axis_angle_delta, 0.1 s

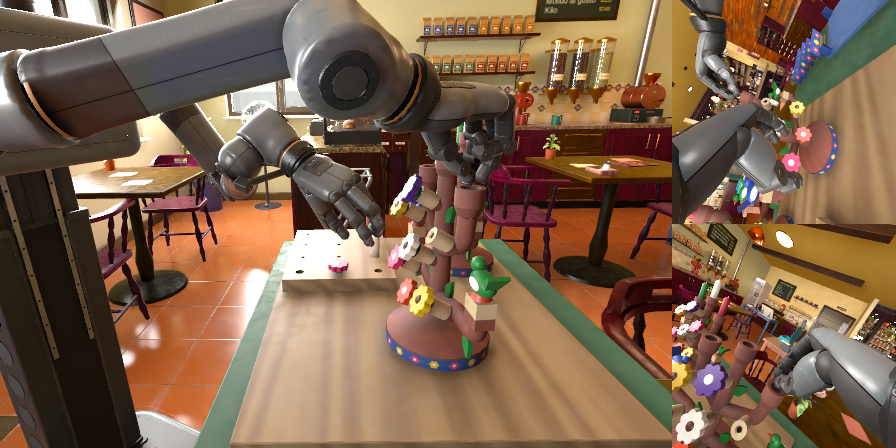R 785 39 292, 19 50 -84, 62 61 50, 0, tips 16 41 123, 24 52 125, 6 50 124, -13 42 61. L 615 107 170, 43 28 -86, -83 50 -25, 59, tips 17 -9 123, 27 -85 125, 6 -85 124, -13 -41 66. Base. Camera 824 -410 369, -41 86 -31, 91 42 -2

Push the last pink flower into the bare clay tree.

right position: 0.0 0.0 0.0; thumb: 0.1 0.3 -0.1; index: 0.0 -0.2 -0.1; middle: 0.0 -0.1 -0.1; ring: 0.0 0.0 0.0
left position: -3.1 4.3 -0.7; rotation: -0.56 0.82 0.16 9.5; gripper: 5.9; thumb: 0.0 0.0 0.0; index: 0.0 0.0 0.0; middle: 0.0 0.0 0.0; ring: 0.0 0.0 0.0
base: 0.0 0.0 0.0
